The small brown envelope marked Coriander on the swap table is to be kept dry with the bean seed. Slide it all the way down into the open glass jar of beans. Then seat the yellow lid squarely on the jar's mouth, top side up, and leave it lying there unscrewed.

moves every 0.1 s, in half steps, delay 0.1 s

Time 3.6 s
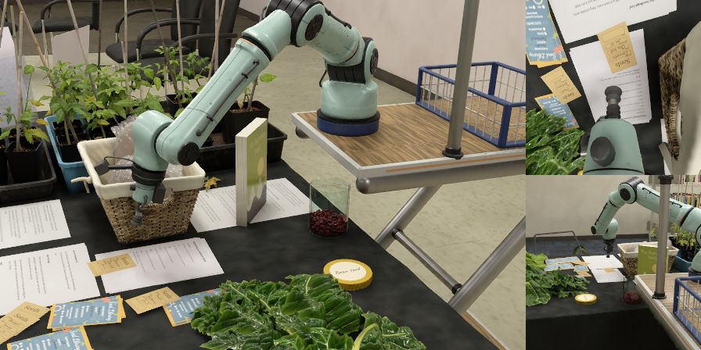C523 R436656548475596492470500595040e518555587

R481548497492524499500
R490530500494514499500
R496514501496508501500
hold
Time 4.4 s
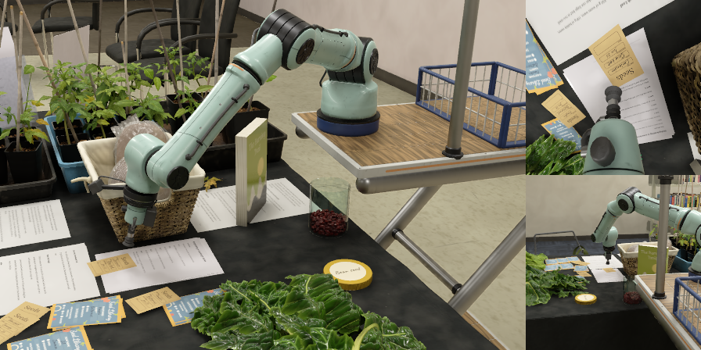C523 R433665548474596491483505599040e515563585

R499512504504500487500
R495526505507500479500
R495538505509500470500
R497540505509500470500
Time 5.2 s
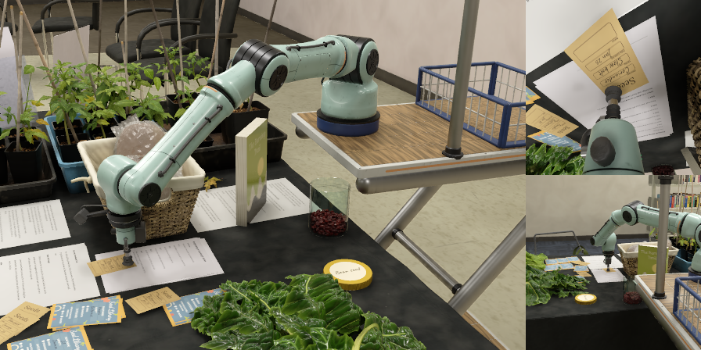C523 R431677548500600500484500599000e501580590

R502500502
hold
hold
hold
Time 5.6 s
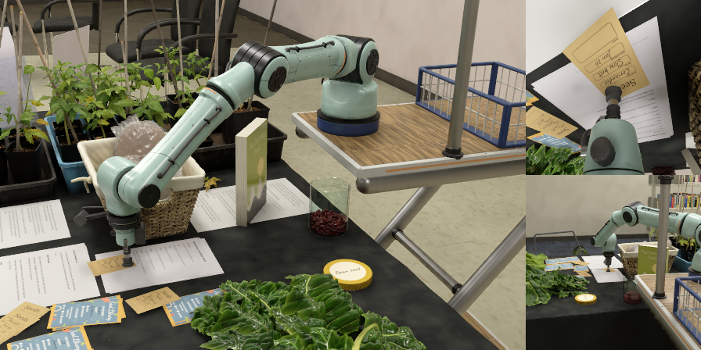C523 R431677549500600500484500599000e501580590

hold
hold
R504496501
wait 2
R502494502
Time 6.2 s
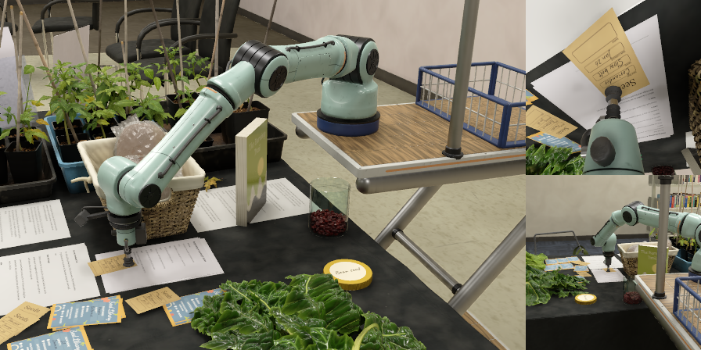C523 R432677549500600500484500599000e501580590

R510480500
R520462497
R538436498503498495500
R557420503508498489500
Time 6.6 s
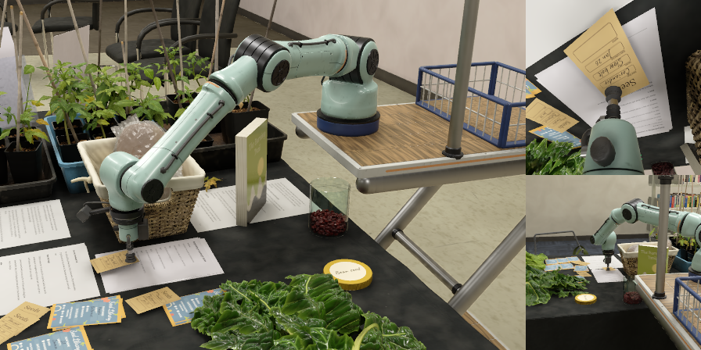C523 R435672548500600500484500599000e504571589

R570416509511498482500
R576420518515498477500e535436501
R583426523516498475500
R588432529518498473500
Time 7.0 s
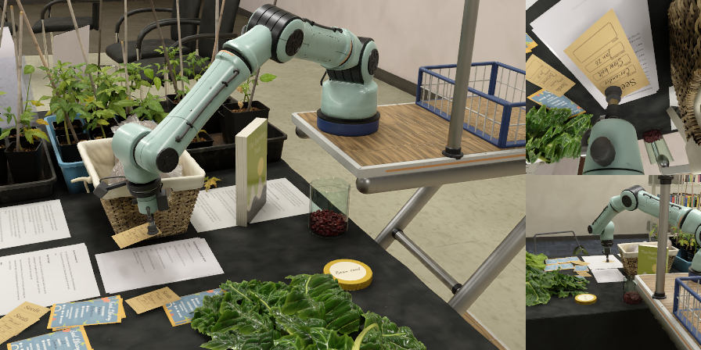C523 R450654551514599509482494598000e512556589

R589438535518498473500
R591444536516498475500
R595448538516498473500
R596452541518498473500
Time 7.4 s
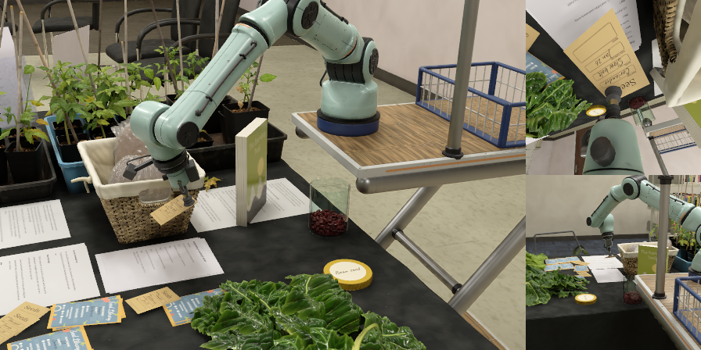C523 R470642558532592521478486596000e519543592

R596458543518498473500
R598460543518498475500
R598464545518498475500
R598468545516498473500e532468509
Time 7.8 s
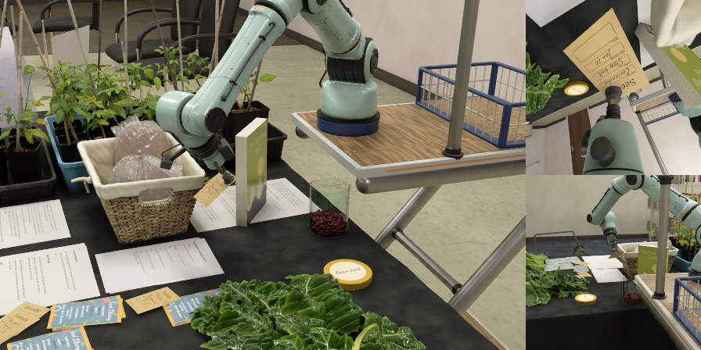C523 R491633567548581533473478594000e526533595

R599472547516498473500
R601476547516498473500
R601478547516498473500
R602482545518498473500
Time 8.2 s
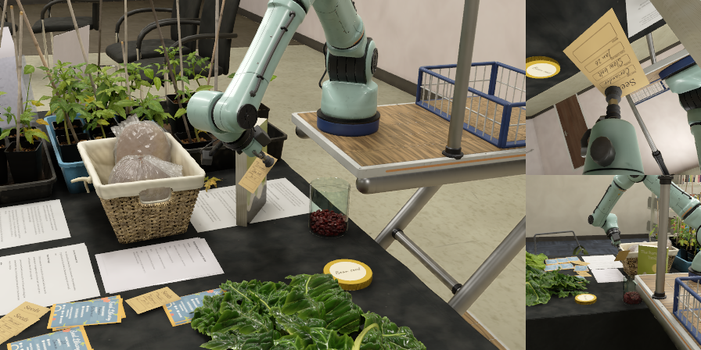C523 R509628576561568542467473591000e531528597

R602486545518498475500
R602490545516498475500
R602496545516498475500e525498494
R596500541514498475500e524506488
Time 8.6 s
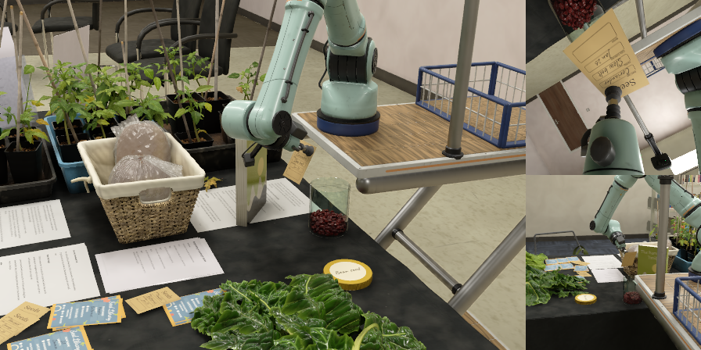C523 R534625587572546551459469586000e537525598

R574500533511498482500
R550500522508498489500
R526500510503500493500
hold
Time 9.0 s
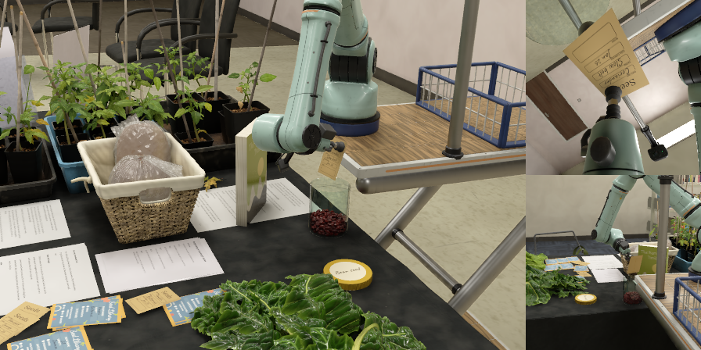C523 R548625592576533555454467583000e540526596

hold
hold
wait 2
R501500504
hold
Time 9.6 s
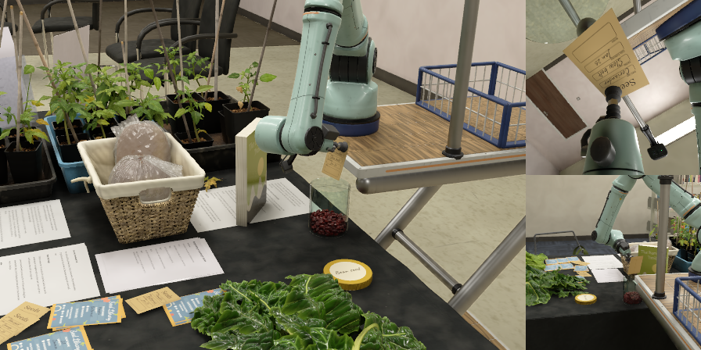C523 R549626593577533555454468583000e540526596

hold
R502498502
hold
R502502502498498502500
R502512500497498507500
R500526498494498511500
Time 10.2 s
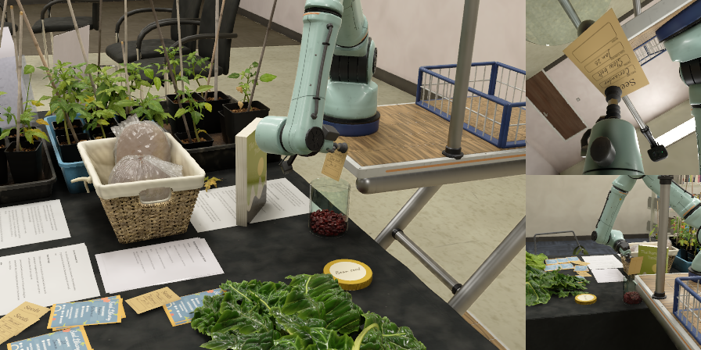C523 R549627593576535555454468583000e540527596

R497538496492496513500
R497548496492498511500
R495552497495500507500
R493550497
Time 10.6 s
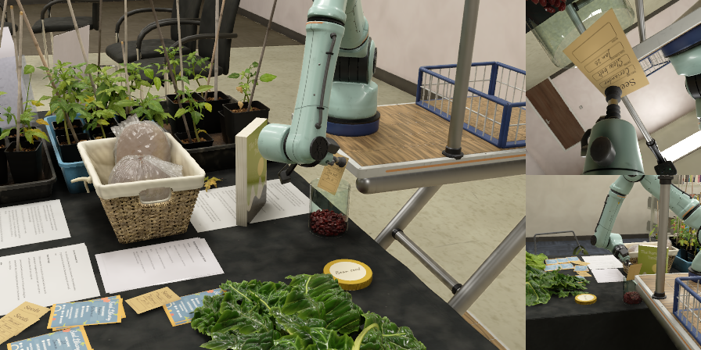C523 R548637591572543555455468584000e540531592

R493548497
R495544497
R496536499
R496528499
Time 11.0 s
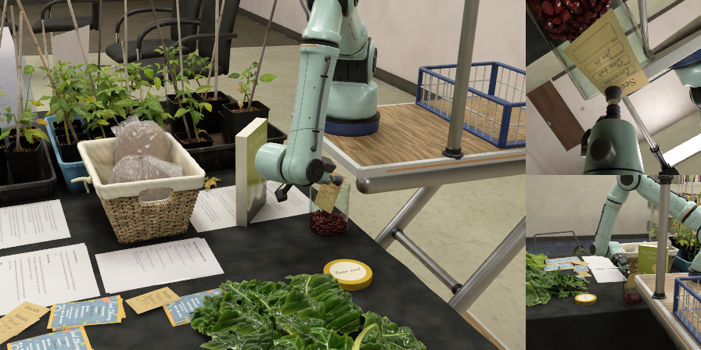C523 R546646590572543555455468584000e538538588

R498518500
R500510502
hold
R502498502
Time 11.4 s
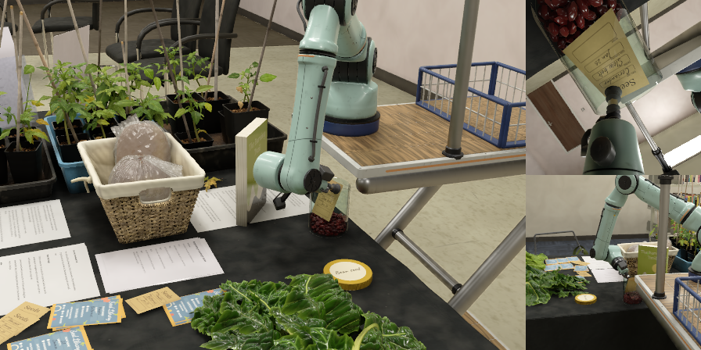C523 R546650590572543555456468584000e536542586

hold
hold
R502498502500498500530
hold
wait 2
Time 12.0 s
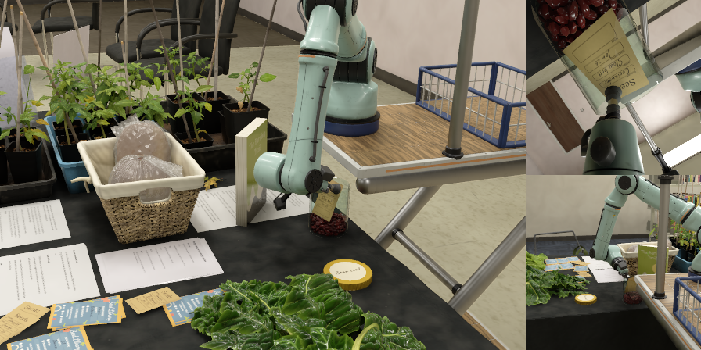C523 R546650590571543555455468583000e537542585

hold
hold
R500494502
R500488502e509492503
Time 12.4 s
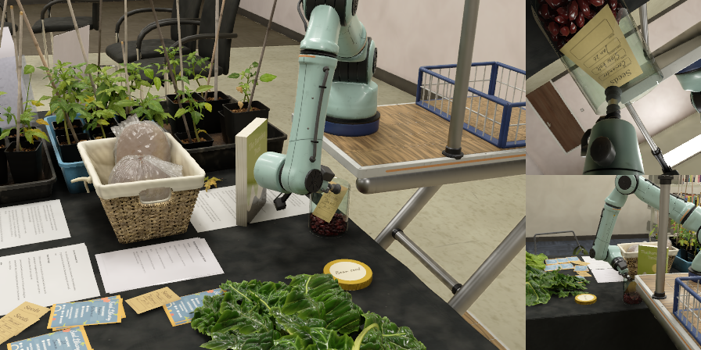C523 R546650590571543555455468583040e537542586

R502476500497502505500
R502460500492502511500
R502446498486502516500
R501438494483502521500
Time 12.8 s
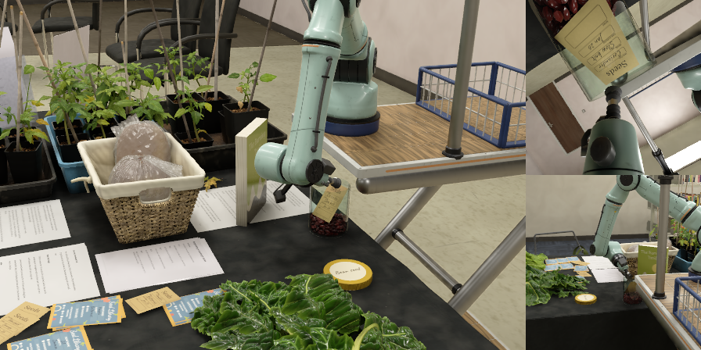C523 R546644590569549552458469585040e541532591

R501444494485502519500
R501460496488502514500
R504478497493502509500
hold
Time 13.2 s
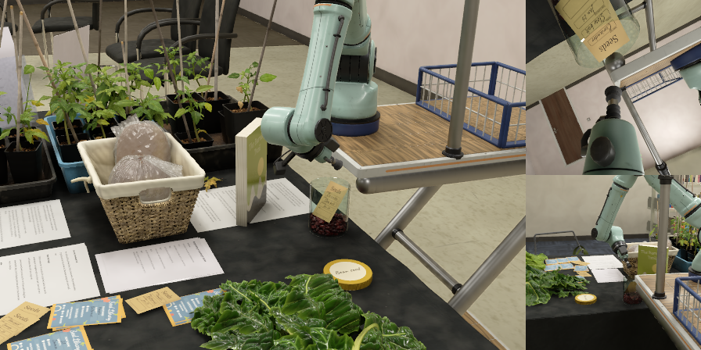C523 R546634588564562546462473589040e546522598

hold
hold
hold
R500498502
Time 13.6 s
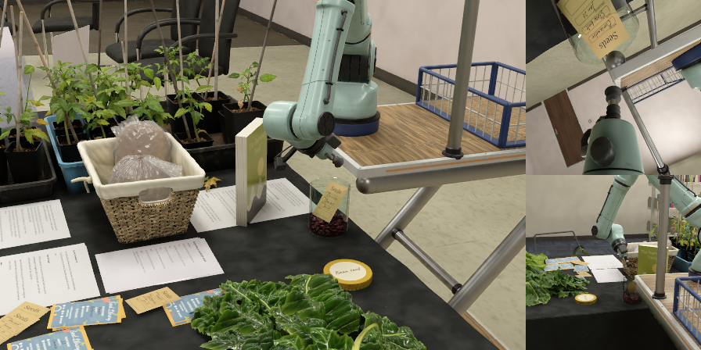C523 R546633588563563545463473589040e546521599

hold
hold
hold
hold
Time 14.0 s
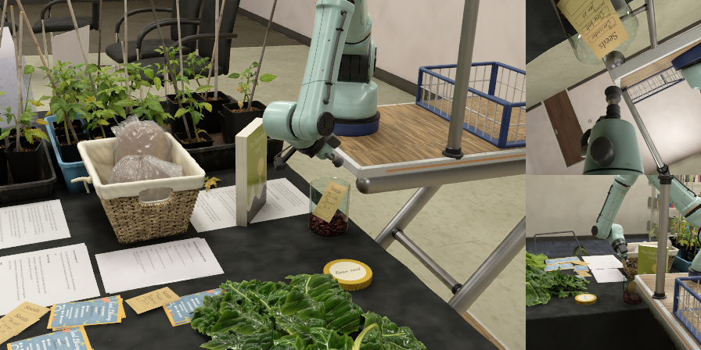C523 R546633588563563545463473589040e546521599

hold
hold
hold
hold
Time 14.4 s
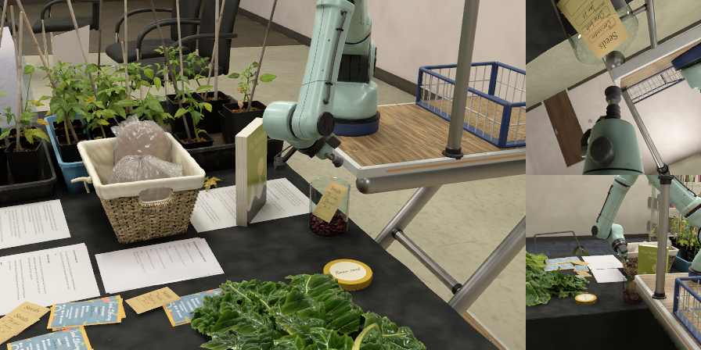C523 R546633588563563545463473589040e546521599

hold
hold
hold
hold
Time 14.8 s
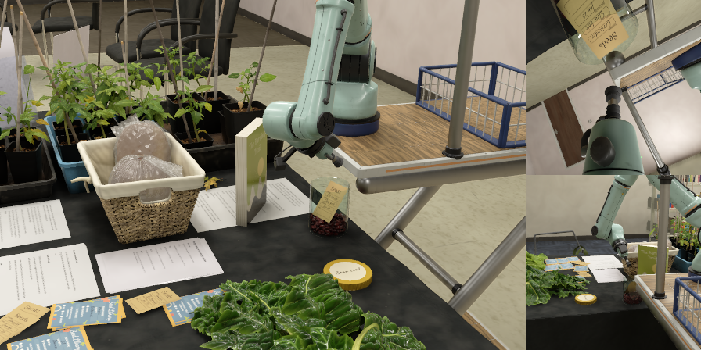C523 R546633588563563545463473589040e546521599

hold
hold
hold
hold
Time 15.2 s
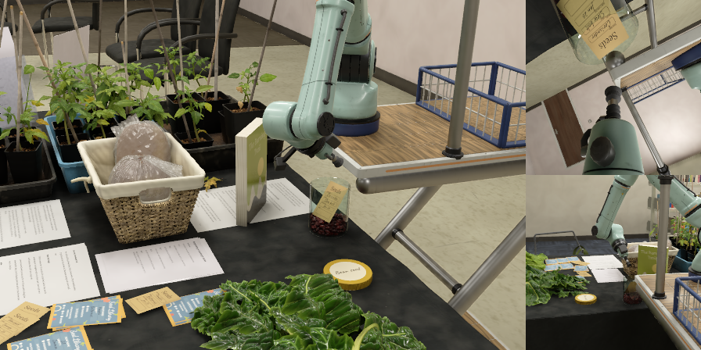C523 R546633588563563545463473589040e546521599

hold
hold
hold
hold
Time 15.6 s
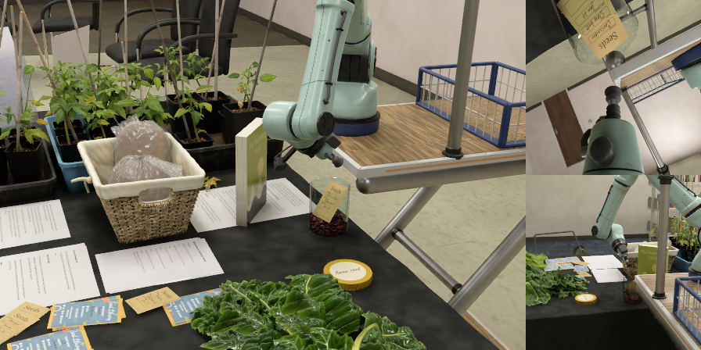C523 R546633588563563545463473589040e546521599

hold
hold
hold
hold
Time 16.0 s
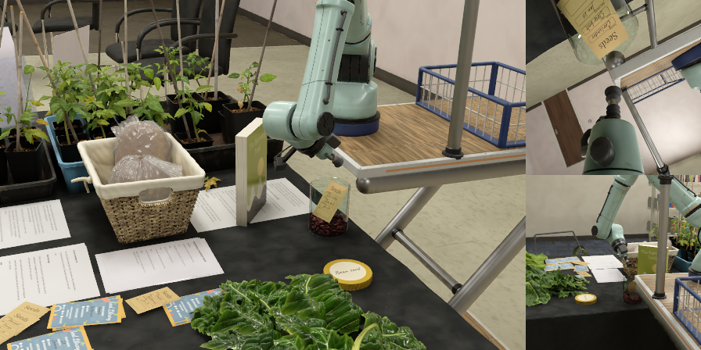C523 R546633588563563545463473589040e546521599

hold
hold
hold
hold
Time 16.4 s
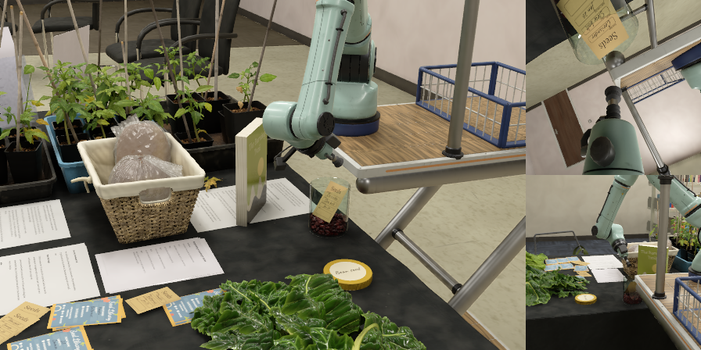C523 R546633588563563545463473589040e546521599

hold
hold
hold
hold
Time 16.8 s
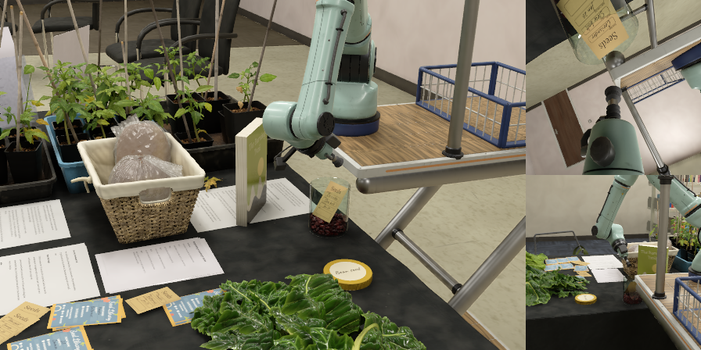C523 R546633588563563545463473589040e546521599

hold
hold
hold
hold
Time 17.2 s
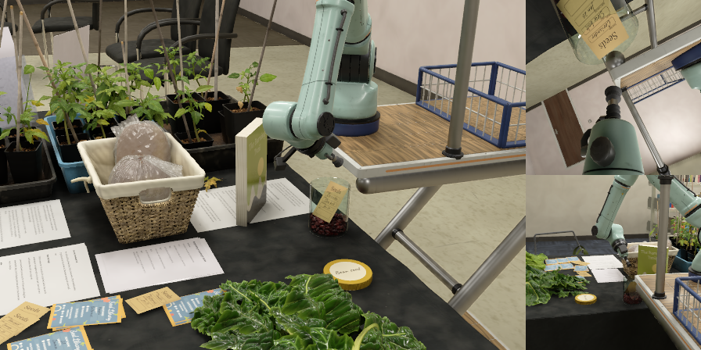C523 R546633588563563545463473589040e546521599

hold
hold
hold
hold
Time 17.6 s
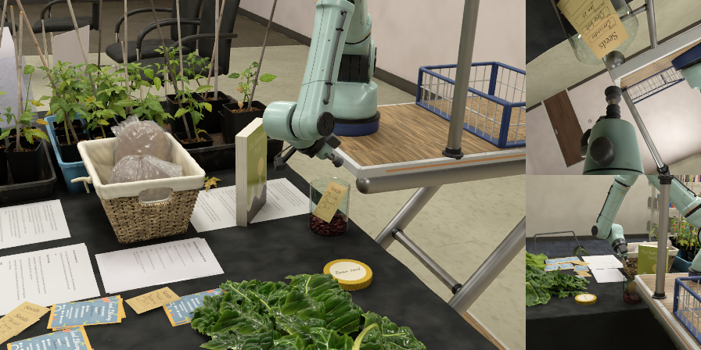C523 R546633588563563545463473589040e546521599

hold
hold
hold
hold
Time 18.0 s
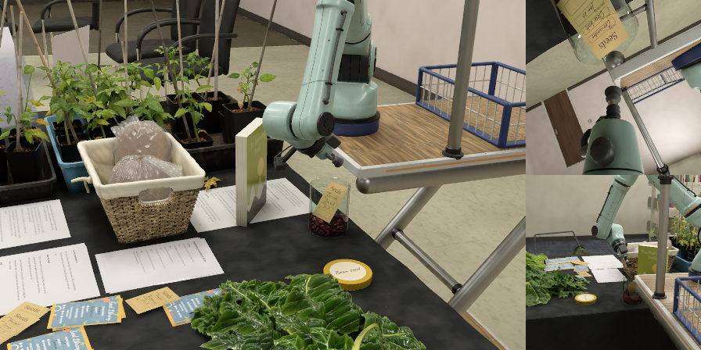C523 R546633588563563545463473589040e546521599

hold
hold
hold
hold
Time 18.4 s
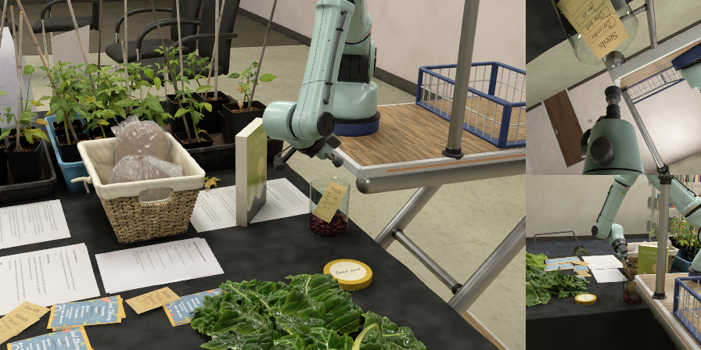C523 R546633588563563545463473589040e546521599

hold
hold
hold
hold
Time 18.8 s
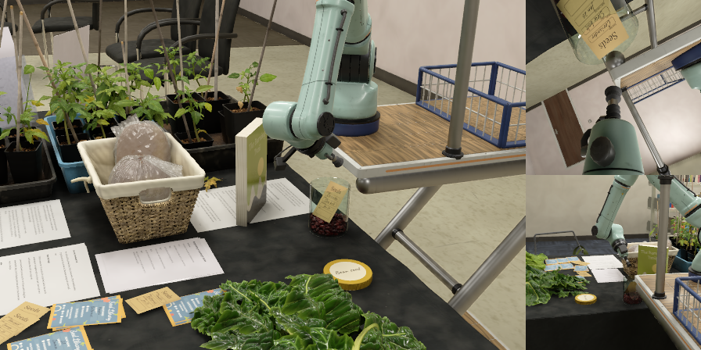C523 R546633588563563545463473589040e546521599

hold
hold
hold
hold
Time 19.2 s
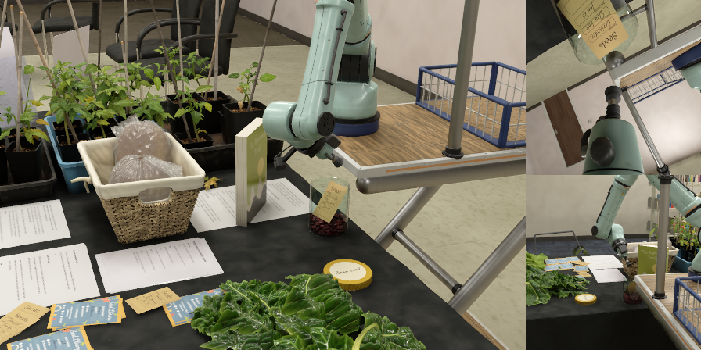C523 R546633588563563545463473589040e546521599

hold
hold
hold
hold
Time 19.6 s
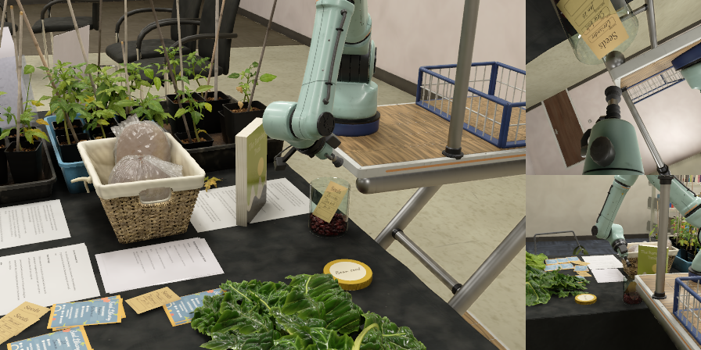C523 R546633588563563545463473589040e546521599

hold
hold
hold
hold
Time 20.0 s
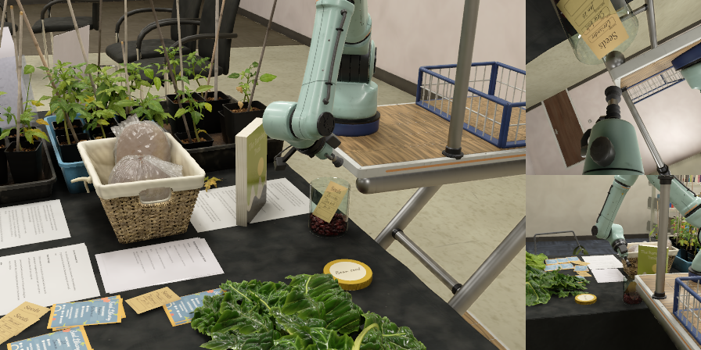C523 R546633588563563545463473589040e546521599

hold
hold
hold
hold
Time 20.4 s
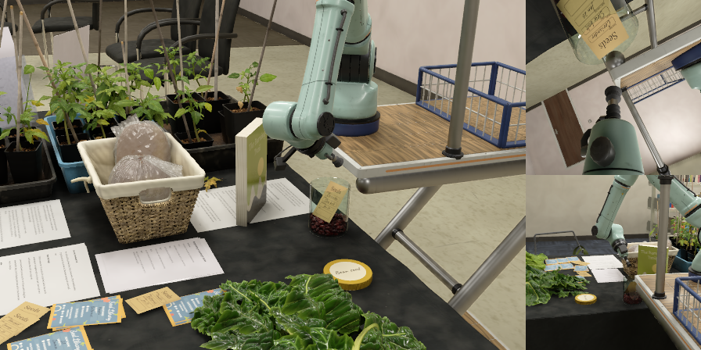C523 R546633588563563545463473589040e546521599

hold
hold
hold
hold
